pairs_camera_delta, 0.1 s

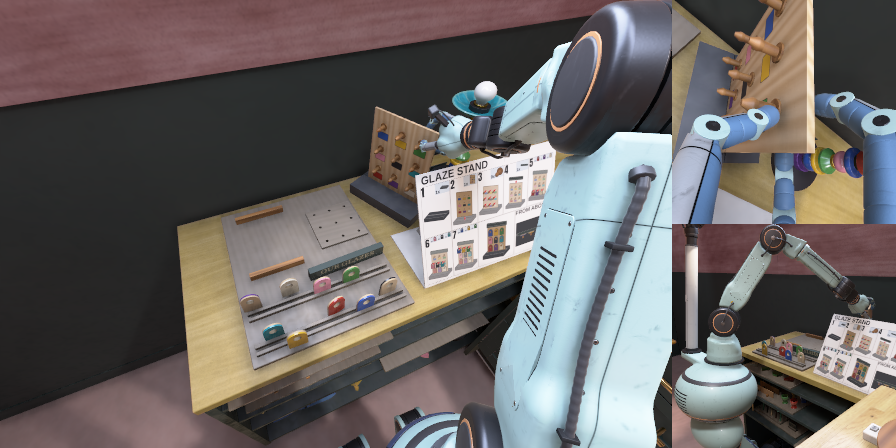R 245 -219 773, -30 -19 93, 86 -48 18, 38, tips 0 -13 146, 29 17 147, -29 17 147. Base. Camera 697, 0 -66 -75

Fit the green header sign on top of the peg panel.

grip=-1 index index_x=+0 index_y=+1 index_z=+0 middle middle_x=+0 middle_y=+0 middle_z=+0 | base forward=+0 left=+0 turn_left=+0.0
